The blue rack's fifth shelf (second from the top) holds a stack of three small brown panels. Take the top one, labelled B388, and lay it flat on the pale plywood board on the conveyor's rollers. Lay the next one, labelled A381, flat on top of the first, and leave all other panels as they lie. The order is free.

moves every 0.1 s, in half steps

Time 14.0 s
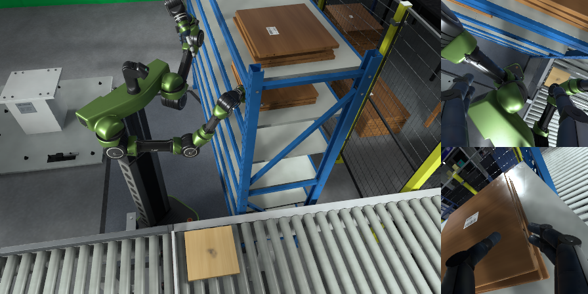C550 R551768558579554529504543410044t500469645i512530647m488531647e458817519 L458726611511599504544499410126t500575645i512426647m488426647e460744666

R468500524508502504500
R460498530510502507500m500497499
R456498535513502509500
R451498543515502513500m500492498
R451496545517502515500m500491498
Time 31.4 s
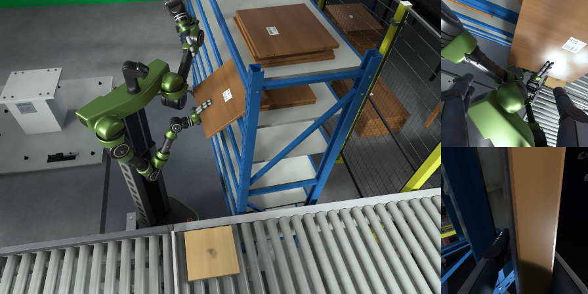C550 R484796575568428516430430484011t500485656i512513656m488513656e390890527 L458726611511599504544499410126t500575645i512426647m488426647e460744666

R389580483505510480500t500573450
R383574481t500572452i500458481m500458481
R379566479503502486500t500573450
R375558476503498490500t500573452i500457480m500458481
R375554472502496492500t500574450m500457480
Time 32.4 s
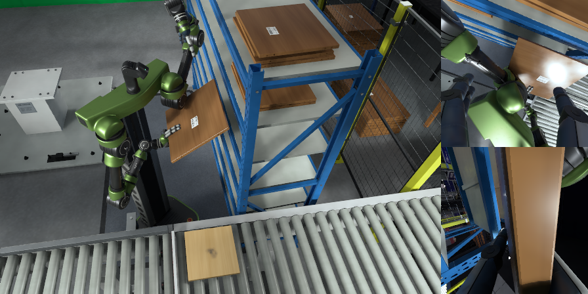C550 R438831560571431513432428487011t500482656i512510655m488510656e352890478 L458726611511599504544499410126t500575645i512426647m488426647e461744666

R463576412503524488500t500577450
R481572417503528486500t500577451
R491566421503528486500t500578450
R496558432503526486500t500578451m500460480
R496550440503524488500t500579450
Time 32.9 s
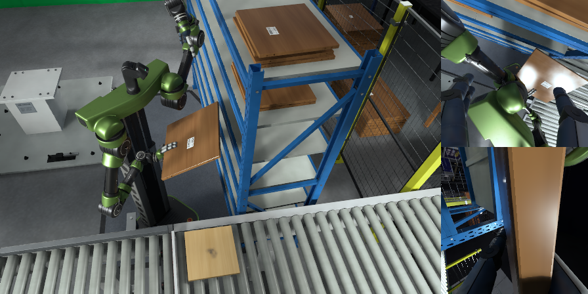C550 R434849543573431501431427499011t500480656i512508655m488508655e347882463 L458726610511599504544499410126t500575645i512426647m488426647e461745666

R495542450501522488500t500578451m500461480
R495534458501520488500t500579450
R496522472501514486500t500579451i500461480m500462481
Rt500579450
Rt500579451i500462481m500463481
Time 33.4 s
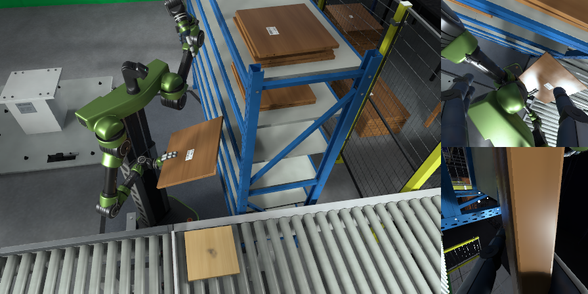C550 R434857534573432491432427507011t500479657i512507655m488507655e345881462 L458726610511599504544499410126t500575645i512426647m488426647e461745666

R496490500t500580450
Rt500579451i500463481m500464482
R496490500497500484500t500580450i500463482
Rt500579451i500464482m500465483
R496492500497500482500t500580450
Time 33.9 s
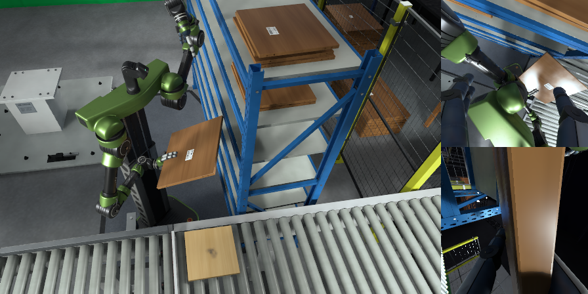C550 R434857534572431491431428507011t500479657i512507655m488507655e345881462 L458726611511599504544499410126t500575645i512426647m488426647e461745666

Rt500579451m500466483
R496490500t500580450i500465483
Rt500579451
Rt500580450m500467484
Rt500579451i500466483
R496488500t500580450i500466484
Rt500579451m500468485
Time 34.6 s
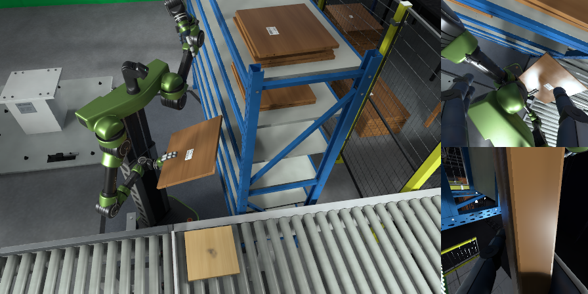C550 R433857534571430492430429507011t500479657i512507655m488507655e345881462 L458726611511599504544499410126t500575645i512426647m488426647e461745666

R496488502t500580450i500467484
Rt500579451
Rt500580450i500467485m500469485
Rt500579451i500468485m500469486
Rt500580450
R496496494499504486500t500579451m500470486
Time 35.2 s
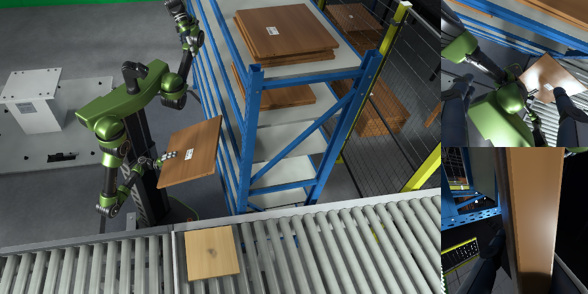C550 R433857534571430492430429507011t500479657i512507655m488507655e345881462 L458726611511599504544499410126t500575645i512426647m488426647e461745666

R495512482499510486500t500580450
R494534466499518488500t500579451i500469486m500470487
R493556449499526490500t500580450
R492572439500532492500t500579451m500471487
R490584433502538492500t500580450
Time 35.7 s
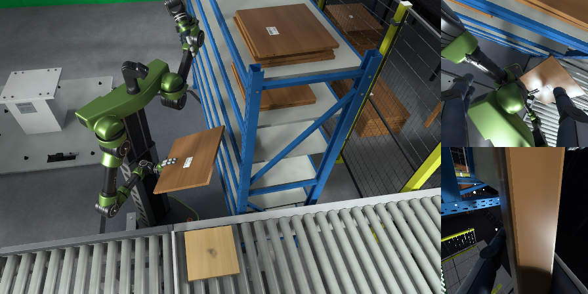C550 R433867527570430483432428516011t500479657i512508655m488508655e344881463 L458726611511599504544499410126t500575645i512426647m488426647e461745666

R490594431502542492500t500579451i500470486
R494598434502546494500t500580450m500471488
R500600436502546496500t500579451i500470487
R508600442504546498500t500580450m500472488
R517600447504546500500t500579451
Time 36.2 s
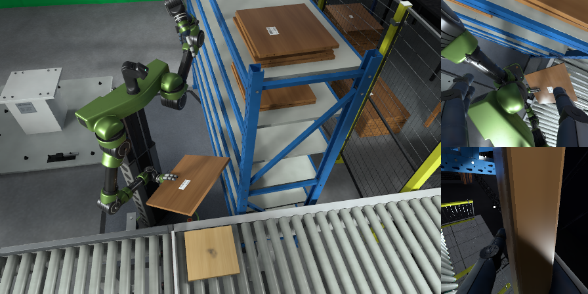C550 R433889512563435458444424533012t500479656i512508655m488508655e344886472 L458726610511599504544499410126t500575645i512426647m488426647e461745666

R529598454506544502500t500580450i500471487
R541596460508544504500t500579451
R552594467510542505500t500580450m500473488
R562592472510540505500t500579451i500471488m500473489
R570588474512540507500t500580450
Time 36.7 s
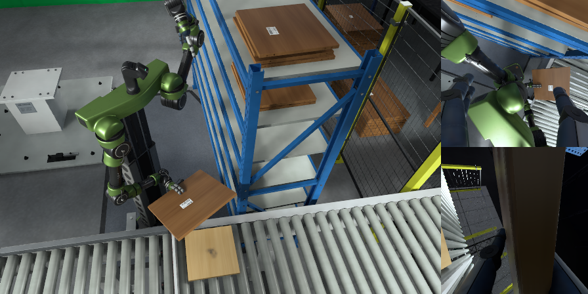C550 R441912503551446434463416540012t500479657i512508655m488508655e350893492 L458726610511599504544499410126t500575645i512426647m488426647e461745666

R577584479514538507500t500579451i500472488
R583578479516536507500t500580450m500474489
R587574479518536507500t500579451
R591568480520534507500t500580450i500472489
R591562480520532505500t500579451m500475490
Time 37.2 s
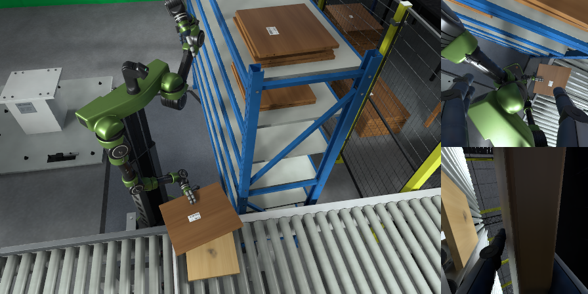C550 R459931498535465413482407531012t500479657i512508655m488508655e372895511 L458726610511599504544499410126t500575645i512426647m488426647e461745666

R591552482518530505500t500580450i500473489
R583544483518526503500t500579451
R567538484516520503500t500580450
R547538487516514503500t500579451i500474489m500476490
R525538489514508503500t500580450
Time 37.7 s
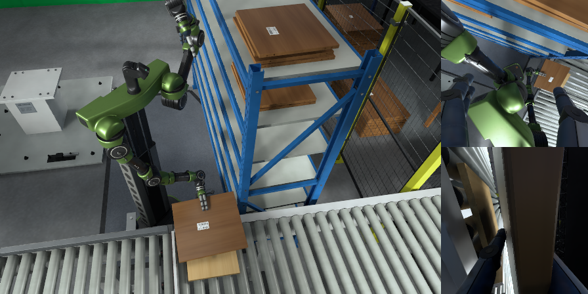C550 R476943495519486403492401513012t500479657i512508655m488508655e396889521 L459726610511599504544499410126t500575645i512426647m488426647e460744666

R506536492512502501500t500579451m500476491
R498530494508500500500t500580450
R494526496504498500500t500579451i500475490m500476491
R496520498504498500500t500578450
R496516498t500576451
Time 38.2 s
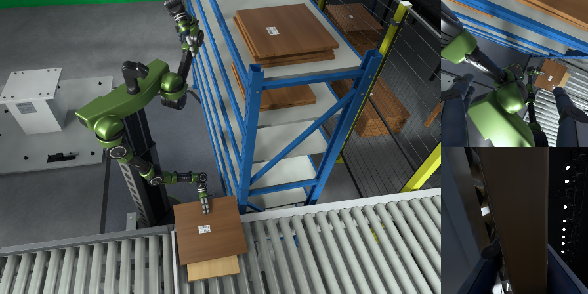C550 R477951494519497402495400502011t500483656i512511656m488512656e399888521 L458726611511599504544499410126t500575645i512426647m488426647e460744666

R498508498502500498500t500575450m500472489
Rt500574451i500470488m500470489
Rt500574450i500469488m500469488
Rt500573452i500468488m500467488
Rt500573450i500467487
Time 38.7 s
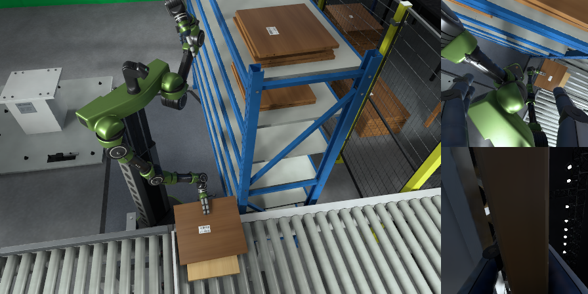C550 R478952494518498402495400501011t500485656i512513656m488514656e400888521 L458726611511599504544499410126t500575645i512426647m488426647e460744666

R496502500501500512500t500551477i500496499m500495499
Rt500539486i500502500m500501500
R498500500t500510498i500516501m500515501
Rt500475502i500535497m500535497
Rt500442494i500545492m500545492
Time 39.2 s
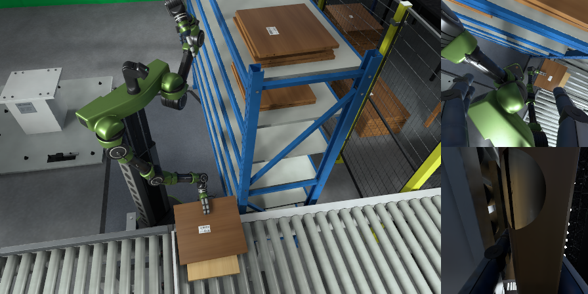C550 R478953494519502402500400498028t500485656i512530657m488530658e400888521 L458726610511599504544499410126t500575645i512426647m488426647e460744666

Rt500442490i500543489m500544489
Rt500462489m500527491
Rt500479492i500515494m500515494
Rt500479492
Rt500476490i500503499
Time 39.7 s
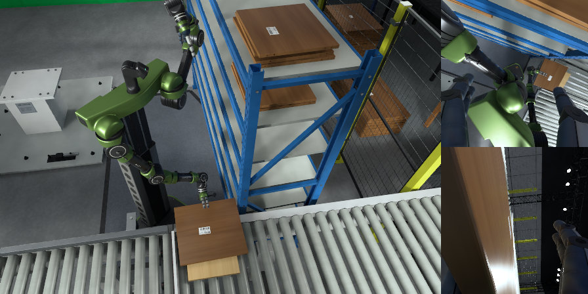C550 R478951494519497402499400503115t500440651i512573647m488573647e401887522 L458726611511599504544499410126t500575645i512426647m488426647e461744666

R493510512t500474489
R490514533t500472488
R484520563510500501500t500471487
R485514585510500501500t500484491
R478510603518498503500t500505503
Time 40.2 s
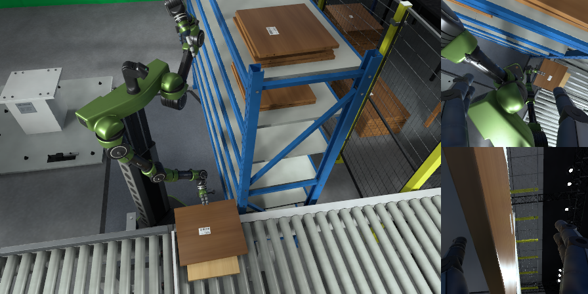C550 R476953502519500402500400500126t500411638i512574646m488574646e403886526 L458726610511599504544499410126t500575645i512426647m488426647e461744666

R475502613528498506500t500512507
R484486591540498508500t500514508
R495470556547496511500
R505458514549494511500
R511452487549492511500
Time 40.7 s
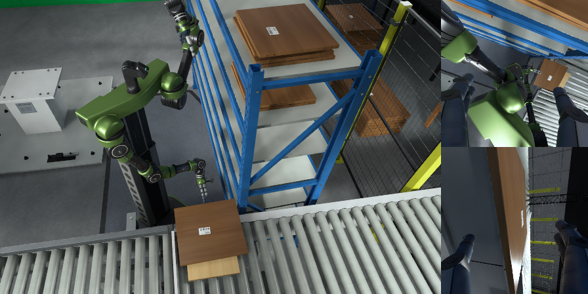C550 R474950519520528406506404473126t500424645i512574646m488574646e394889524 L458726611511599504544499410126t500575645i512426647m488426647e461744666

R516452469544492509500
R516456461538494506500
R515468455528496506500
R513480455516498503500
R511490455508498502500
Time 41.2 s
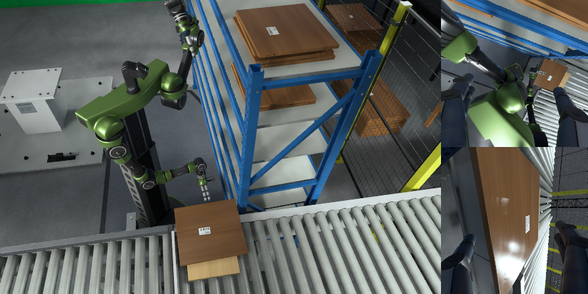C550 R477943512522552418513415449126t500425646i512574646m488574646e387892516 L458726611511599504544499410126t500575645i512426647m488426647e461744666

R509496454
R507500448
R510502442
R510502434
R513504421t500507503
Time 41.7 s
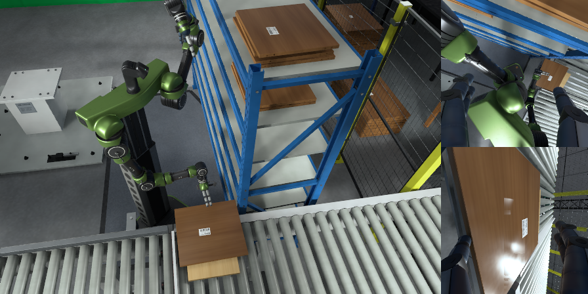C550 R480942502522555419514416447126t500418642i512574646m488574646e387893514 L458726611511599504544499410126t500575645i512426647m488426647e461744666

R513504415t500509504
R513504417t500509504
R513504423t500509504
R510504431t500508503
R510502440
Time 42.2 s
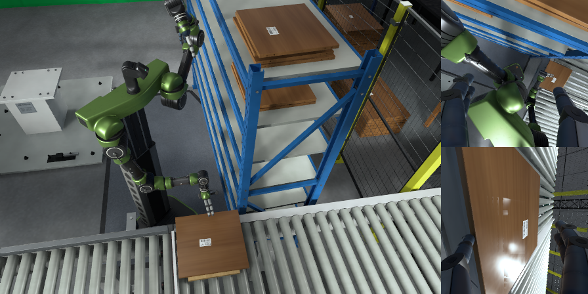C550 R483942486522555419514416447126t500423645i512574646m488574646e388893510 L458726610511599504544499410126t500575645i512426647m488426647e461744666

R509502444t500508503
R509500450
R507500456t500507503
R504500462
R504500468
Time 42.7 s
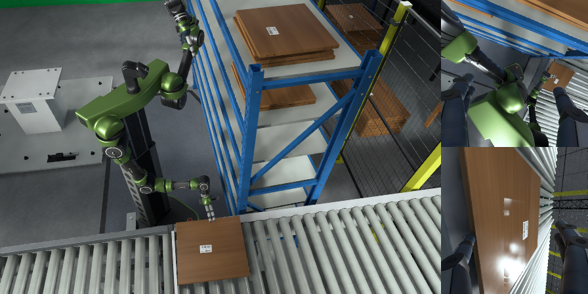C550 R485942476522555419514416447126t500424645i512574646m488574646e389892508 L458726611511599504544499410126t500575645i512426647m488426647e461744666

R501502476t500508503
Rt500508503
R498502502t500508504
R495500518t500508504
R495502522
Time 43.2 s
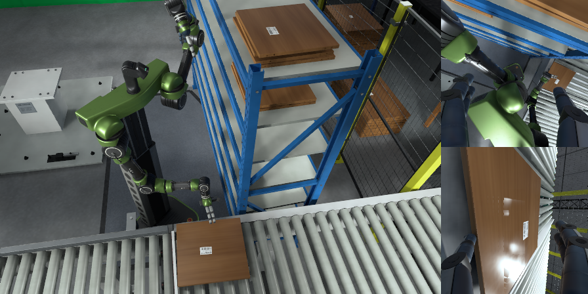C550 R485942475522554419514416447126t500427647i512574646m488574646e389892508 L458726611511599504544499410126t500575645i512426647m488426647e461744666

R495502516
Rt500501500
Rt500495497
Rt500494497
hold
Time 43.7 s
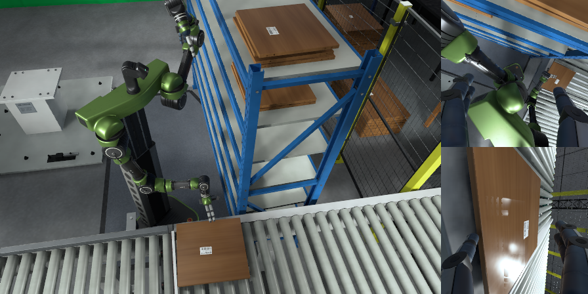C550 R485942477522553418514416448126t500428647i512574646m488574646e389892509 L458726611511599504544499410126t500575645i512426647m488426647e461744666

R498500500t500497499
hold
R500502498
hold
R500504500
hold
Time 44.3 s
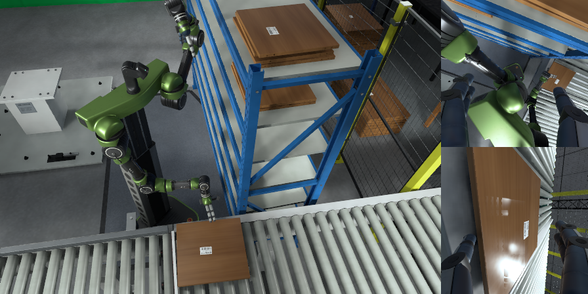C550 R485943477522553418514415448126t500425646i512574646m488574646e389892509 L458726611511599504544499410126t500575645i512426647m488426647e461744666

R498502500
hold
hold
R504478508504502494500t500508500i500491500m500491500
R511452521509504491500t500512500i500487500m500488500
R520420533515504485500t500511500i500488500m500488500
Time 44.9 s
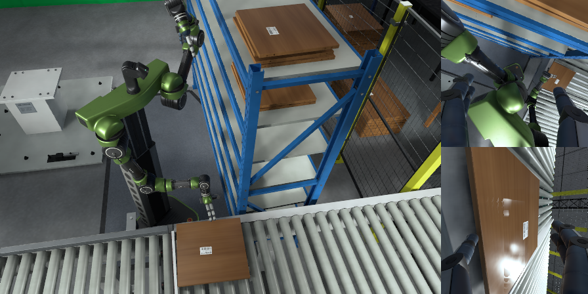C550 R486939478523555419511416447117t500432646i512566647m488566647e389892509 L458726611511599504544499410126t500575645i512426647m488426647e461744666

R523400542519506481500t500510500i500489500m500489500
R527378548523506477500t500511500i500488500m500489500
R529362554528506474500t500510500i500488500m500489500
R530348560530504472500t500510500i500488500m500489500
R530342562532504470500t500510500i500488500m500489500
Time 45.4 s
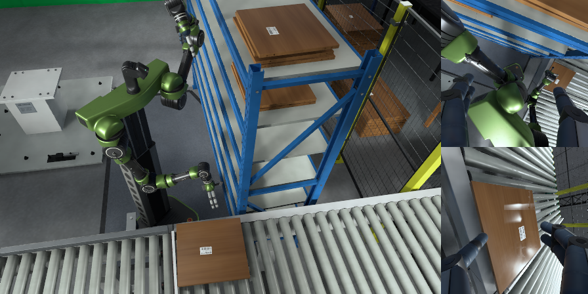C550 R493913489530564429496427432085t500447646i512549647m488550647e393891510 L458726611511599504544499410126t500575645i512426647m488426647e461744666

R528340562532502470500t500510500i500488500m500488500
R528338560532502470500t500510500i500488500m500488500
R526338560534502470500t500511500i500489500m500488500
R525338558534502470500t500511500i500495500m500495500
R521338557534502470500t500505500i500495500m500495500
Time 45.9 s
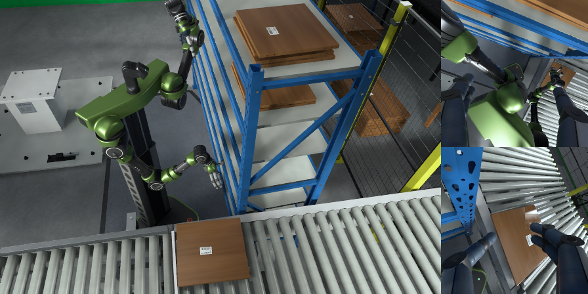C550 R500879503544571445480448417053t500463646i512533647m488534647e406886512 L458726611511599504544499410126t500575645i512426647m488426647e461744666

R519336557534504470500t500505500m500496500
R517336557536504470500t500505498i500495499m500494499
R517336557538504470500t500503500i500499500m500498500
R515336557538502472500t500501500
R513336557538502474500
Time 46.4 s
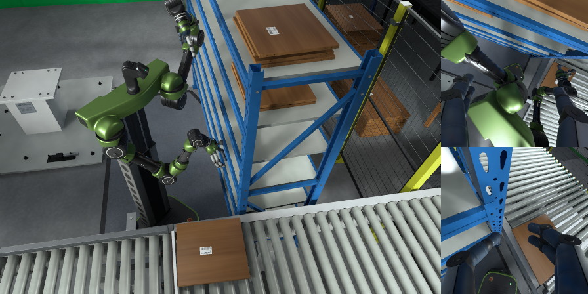C550 R505843516558572463470478407044t500468646i512530647m488530647e424875515 L458726611511599504544499410126t500575645i512426647m488426647e461744666

R511336557536500476500
R509334555535500478500
R507334555533500480500
R505334554533502484500
R503334556533502486500
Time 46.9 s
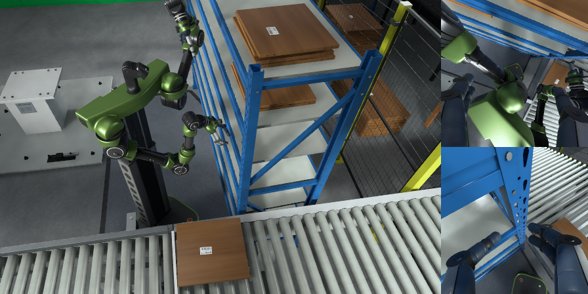C550 R508808528569570481467507406045t500468646i512530647m488530647e443854519 L458726611511599504544499410126t500575645i512426647m488426647e460744666

R507336557533500486500
R516340561537498486500
R534352564543498487500
R562382566549496487500
R590416566551496487500
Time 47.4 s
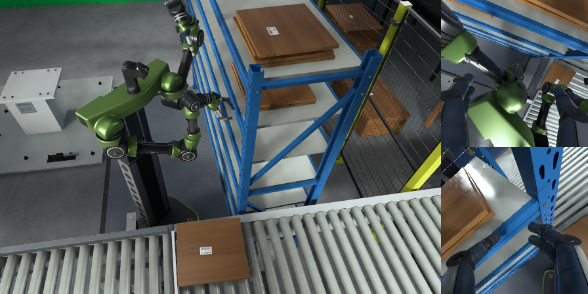C550 R514775542575566501469536412045t500468646i512530647m488530647e454830523 L458726611511599504544499410126t500575645i512426647m488426647e460744666

R609452553545494489500
R616474541536492494500
R611490525524492499500
R599496516514492503500
R584500507504492504500
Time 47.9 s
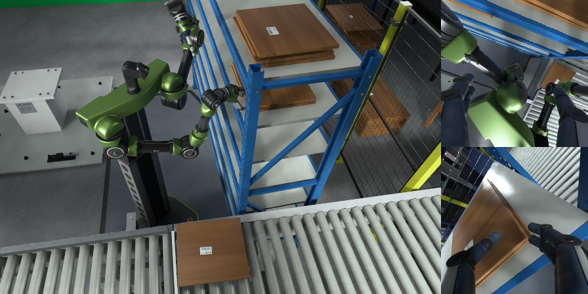C550 R538768552575563520474557422045t500468646i512530647m488530647e457822521 L458726611511599504544499410126t500575645i512426647m488426647e460744666

R570502502500492506500
R556504499496492506500
R542504497496492506500
R524502495
hold
